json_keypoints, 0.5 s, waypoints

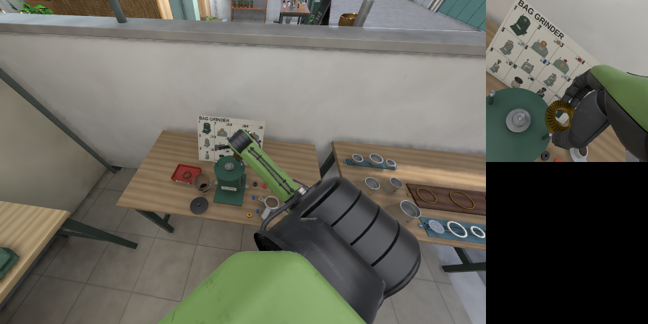R 490 -348 302, 0 0 -100, 72 -69 0, 48, tips 15 15 124, 24 78 126, 6 79 125, -10 43 56. Base. Head -40 53. Camera 107 -48 893, 46 -38 -80, -64 -77 0
{"arm": {"points": [489.9, -347.6, 422.1, 465.7, -324.3, 301.9, 515.1, -371.5, 302.2], "thumb": [15.2, 15.0, 124.2], "index": [23.9, 78.0, 125.6], "middle": [6.4, 78.7, 124.9], "ring": [-10.2, 43.0, 56.2]}, "base": [0.0, 0.0, 0.000], "head": [-0.699, 0.929]}

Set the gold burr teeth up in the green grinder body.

{"arm": {"points": [527.0, -306.3, 428.3, 504.3, -292.1, 308.3, 549.6, -320.7, 308.3], "thumb": [16.1, 35.3, 121.1], "index": [22.6, 67.7, 124.1], "middle": [6.4, 68.7, 122.7], "ring": [-10.2, 42.2, 56.7]}, "head": [-0.696, 0.929]}
